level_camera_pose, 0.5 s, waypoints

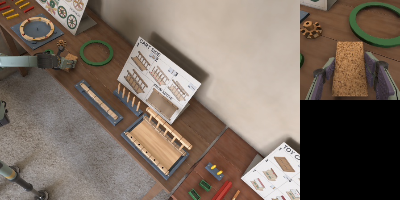R -287 1182 927, 26 73 63, 93 0 -37, 61. Base. Camera 1213, 15 85 51, 99 -17 0
R428796482526573563593500463061 B500500500

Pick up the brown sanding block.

R431785478539573556583500444052
